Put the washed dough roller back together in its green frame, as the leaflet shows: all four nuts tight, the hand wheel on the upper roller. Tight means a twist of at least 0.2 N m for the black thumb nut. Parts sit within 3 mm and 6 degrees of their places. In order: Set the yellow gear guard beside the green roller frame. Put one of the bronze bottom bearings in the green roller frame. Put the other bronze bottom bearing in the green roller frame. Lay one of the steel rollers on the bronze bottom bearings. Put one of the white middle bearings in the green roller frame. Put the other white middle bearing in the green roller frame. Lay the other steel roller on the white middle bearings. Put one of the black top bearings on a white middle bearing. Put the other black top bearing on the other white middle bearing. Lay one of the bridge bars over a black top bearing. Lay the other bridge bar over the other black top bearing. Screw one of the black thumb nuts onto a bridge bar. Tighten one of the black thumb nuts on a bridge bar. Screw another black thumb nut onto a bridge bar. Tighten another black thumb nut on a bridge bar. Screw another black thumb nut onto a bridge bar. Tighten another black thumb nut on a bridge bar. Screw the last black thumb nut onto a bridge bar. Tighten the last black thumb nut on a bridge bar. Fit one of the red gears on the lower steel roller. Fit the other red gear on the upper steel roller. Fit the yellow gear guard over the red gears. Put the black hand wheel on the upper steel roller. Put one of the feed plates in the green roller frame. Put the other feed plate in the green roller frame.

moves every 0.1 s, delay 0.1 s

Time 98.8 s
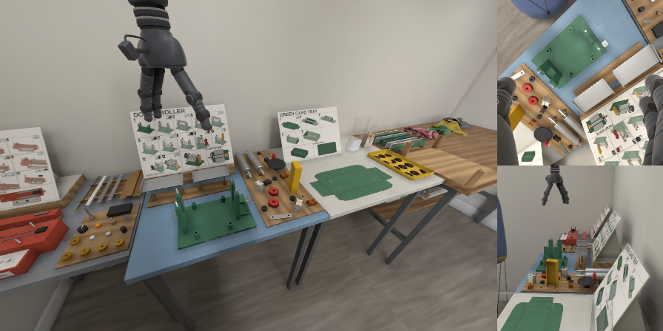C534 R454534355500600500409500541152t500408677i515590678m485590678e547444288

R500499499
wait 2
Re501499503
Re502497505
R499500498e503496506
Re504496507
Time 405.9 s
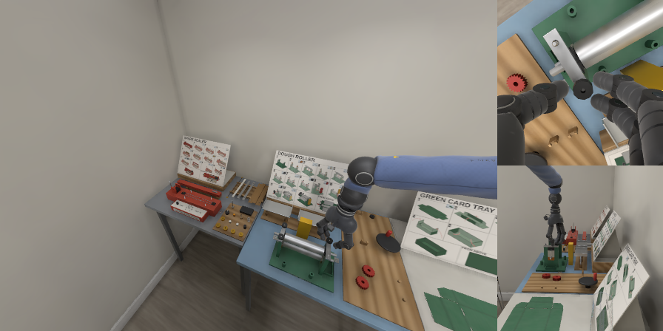C534 R588663351500600500431500572028t500474676i515525678m485525678e666536290

R499499500500453500500
R499498500500452500500e497491501
R499498500500452500500
R499498501501453500500e498491500
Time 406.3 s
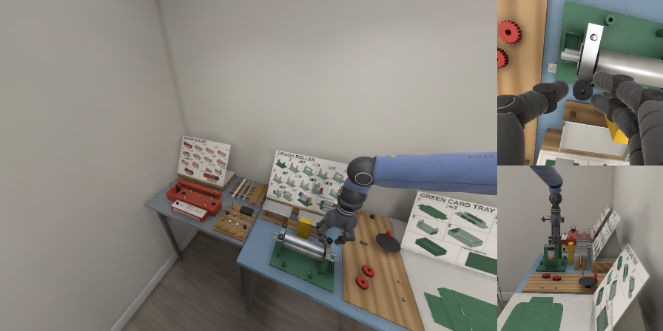C534 R588663351500600500402500518028t500474676i515525678m485525678e664532291

R498499501501453500500
R498499500500452500500e495490503
R498499500500452500500
R498498501500452500500
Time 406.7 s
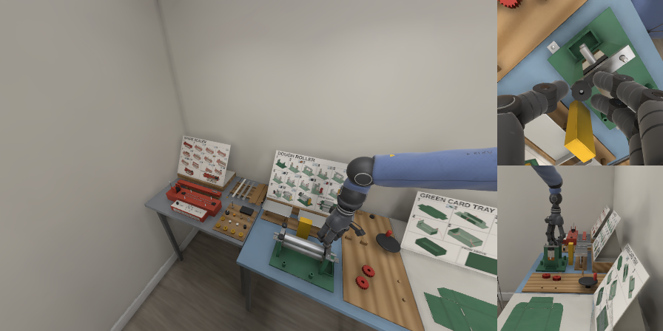C534 R588663352500600500414500449028t500474676i515525678m485525678e662528292

R498499500500453500500e496492502
R498498500501452500500
R498498500501452500500e494488502
R497499499500452500500
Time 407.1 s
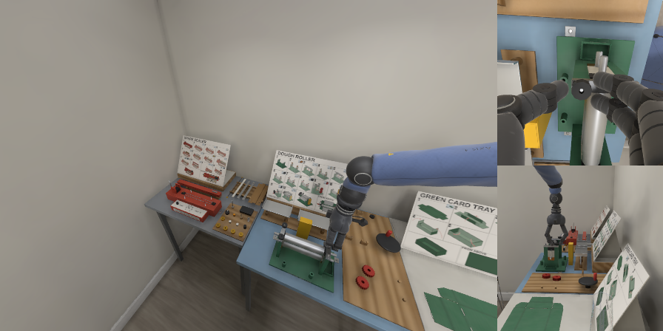C534 R588663352500600500469500405028t500474676i515525678m485525678e660523293

R497498499500452500500
R498498500500451500500e495490502
R498499499500450500500
R498499499500450500500e494489502
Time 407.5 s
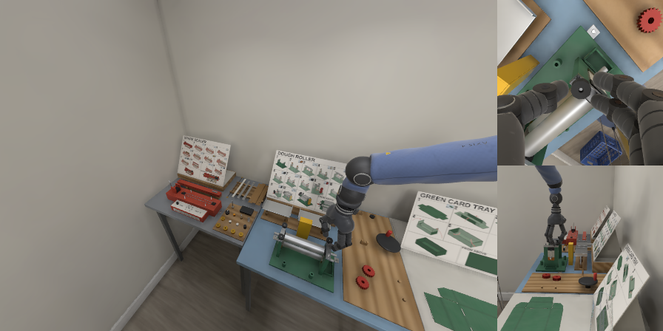C534 R587663352501600500540499408028t500474676i515525678m485525678e657518294

R497498499501450500500
R498498498501450500500e494488501
R498498498500450500500
R499498499500452500500
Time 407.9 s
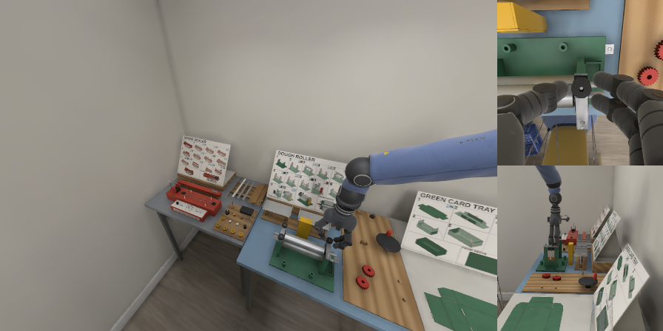C534 R587663352501600500595499470028t500474676i515525678m485525678e652511296

R499499499500459500500e504504498
R499499499500468500500e513517495
R499499498500482500500
R499499499e506509498
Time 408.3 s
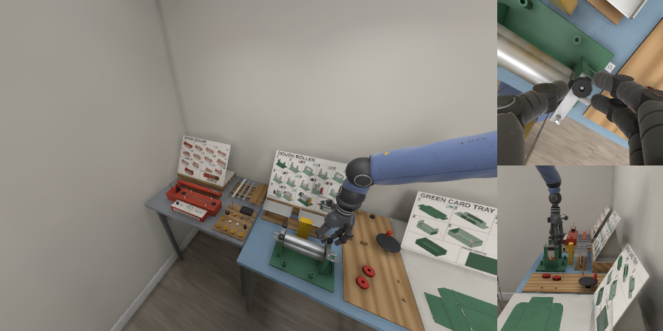C534 R587663351500600500599500516028t500474676i515525678m485525678e654513295

R498499500500499500500
R498499500
hold
Rt500502500i500496500m500497500
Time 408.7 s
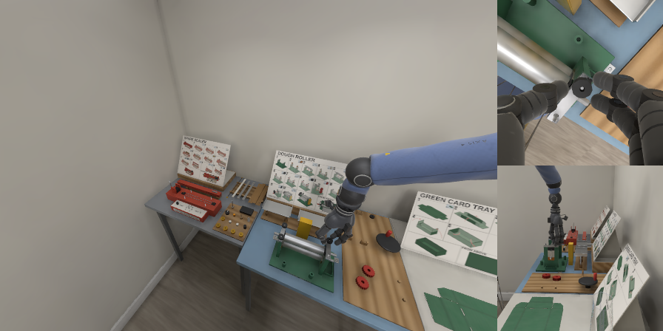C534 R587663351500600500598500518028t500474676i515525678m485525678e655515295

Rt500504500i500495500m500496500e503506499
Ri500495500m500496500e506511498
Rt500504500i500495500m500496500
Rt500504500i500498499m500496500
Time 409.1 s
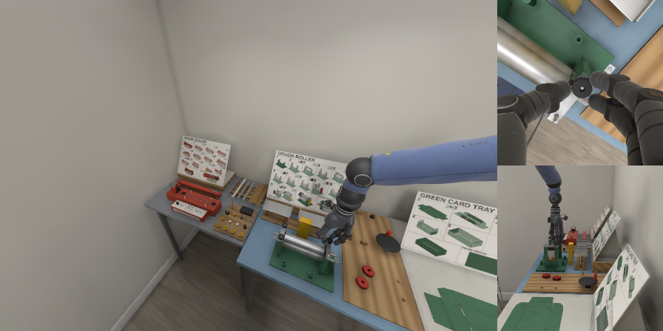C534 R587663351500600500598500518020t500478676i515520678m485521678e656517294

Rt500501500i500500499m500496500
Rt500499500m500496500
Rm500496500
Rt500501500m500500499
Rt500506498i500496499m500497498
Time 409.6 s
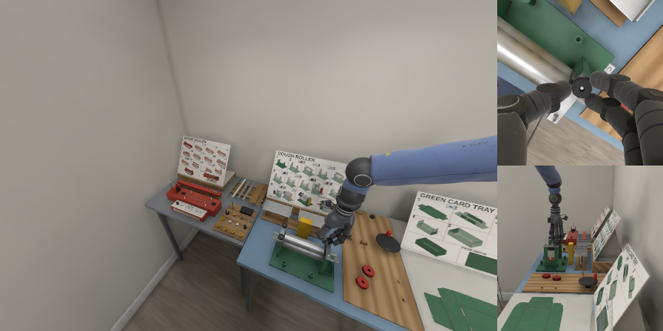C534 R587663351500600500598500518016t500479676i515520678m485517677e656517294

Rt500510497i500493498m500494498
Rt500508497i500494498
Rt500508497i500494498m500494498
Rm500494498
R498498500500501500500t500509497i500493498m500493498
R498498500500511500500e507513497
R499498500500523500500i500492498
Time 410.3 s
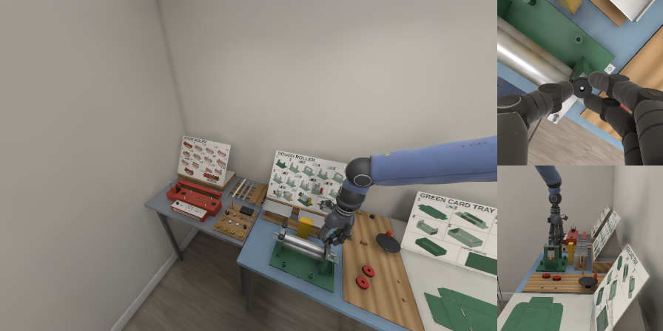C534 R587663351500600500598500518014t500481676i515519677m485516677e656517294

R499499500500534500500t500510496i500491497m500491497
R499499501500543499500t500512495i500490496m500491496
R499498501500548499500
R499498501500548500500t500513495i500491497e506512497
